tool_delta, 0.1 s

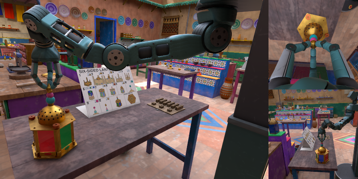R -326 182 608, -1 100 0, 30 0 -95, 16, tips 0 -16 152, 14 8 153, -14 8 152. Base. Camera 466, 2 29 96, 100 -6 0

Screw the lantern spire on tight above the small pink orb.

R500500499501501527501t500500501i500500500m499500501 B500500500
